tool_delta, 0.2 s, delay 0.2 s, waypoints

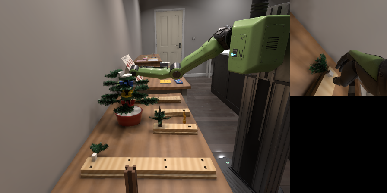R -187 372 1177, 0 93 38, -100 -3 8, 26, tips 15 26 125, 24 67 125, 6 67 125, -10 41 66. Base. Camera 1170, -2 32 95, 100 5 0

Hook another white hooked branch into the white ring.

R503500503500500500499t500501500i500500500m500500500r500500500 B500500500
